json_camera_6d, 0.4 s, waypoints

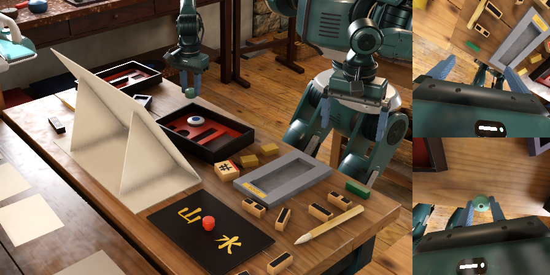R -48 -148 1639, 2 86 51, -86 -24 44, 36. L 319 -21 1150, 2 86 50, -86 -24 45, 110. Base. Camera 745, -2 -86 -51
{"right": {"position": [-0.048, -0.148, 1.639], "rotation": [-0.505, 0.447, -0.738, -0.863, -0.242, 0.444], "gripper": 0.036}, "left": {"position": [0.319, -0.021, 1.150], "rotation": [-0.513, 0.442, -0.736, -0.858, -0.244, 0.452], "gripper": 0.110}, "base": [0.000, 0.000, 0.000]}

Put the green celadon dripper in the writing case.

{"right": {"position": [-0.059, -0.150, 1.544], "rotation": [-0.511, 0.449, -0.733, -0.859, -0.247, 0.448], "gripper": 0.026}, "left": {"position": [0.320, -0.022, 1.150], "rotation": [-0.513, 0.442, -0.736, -0.858, -0.244, 0.451], "gripper": 0.110}, "base": [0.000, 0.000, 0.000]}
